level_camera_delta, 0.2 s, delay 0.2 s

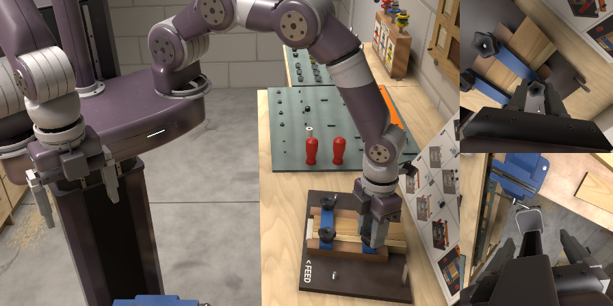R -258 468 591, 0 100 0, -84 0 -55, 94. L 265 697 744, 0 100 0, 36 0 -93, 35. Base. Camera 1630, -2 54 84, 100 4 0

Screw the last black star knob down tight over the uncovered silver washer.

R500500500 L500502500500576500490 B500500500
